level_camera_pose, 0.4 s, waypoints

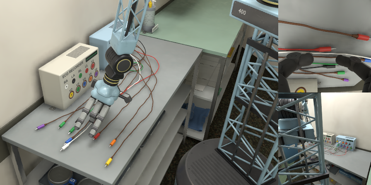R -143 760 906, -32 95 -3, -28 -13 -95, 45, tips 0 -35 158, 30 125 157, 0 33 160, -30 124 157. Base. Camera 790, 2 57 82, 100 -4 0
R464690476468595497472487405045t500500500i500500500m500500500r500500500 B500500500

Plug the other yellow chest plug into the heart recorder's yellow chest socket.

R465696478468595497472488405045
